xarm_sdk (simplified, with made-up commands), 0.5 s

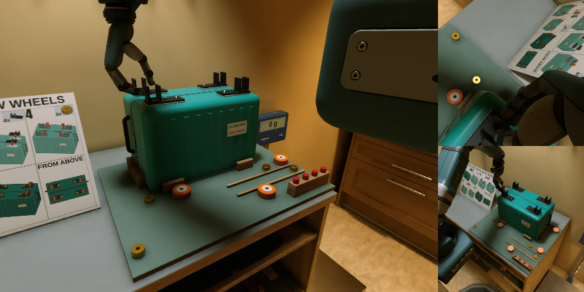R 624 81 291, -10 -59 -80, 16 79 -60, 16, tips 15 32 124, 21 62 125, 4 63 125. Base. Camera 57 334 399, 69 -60 -41, -65 -76 1
arm.set_servo_cartesian([624.4, 81.4, 291.0, -143.3, 0.8, 168.9])
arm.set_gripper_position(138)
arm.move_thumb(15.1, 31.7, 123.7)
arm.move_index(21.3, 61.7, 124.7)
arm.move_middle(4.2, 62.9, 124.7)
base.move(0.0, 0.0, 0.0)

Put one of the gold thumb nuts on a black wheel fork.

arm.set_servo_cartesian([624.7, 81.6, 326.6, -143.2, 0.9, 168.9])
arm.set_gripper_position(170)
arm.move_thumb(15.1, 29.7, 124.7)
arm.move_index(21.3, 64.1, 125.7)
arm.move_middle(4.2, 64.7, 125.7)
